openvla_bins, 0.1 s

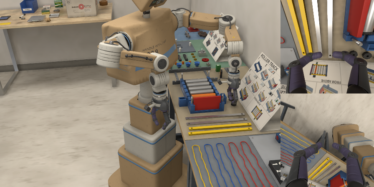R 92 141 1360, 6 86 50, -64 -36 68, 27, tips 0 -22 146, 0 21 147. L 506 48 1657, 6 92 40, -6 -39 92, 25, tips 0 21 130, 0 -20 131. Base. Camera 995, -5 -86 -50

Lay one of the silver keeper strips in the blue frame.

128 128 128 128 128 128 55 128 128 128 128 128 128 133 135 133 128 130 129 50 128 128 128 128 128 128 128 128 128
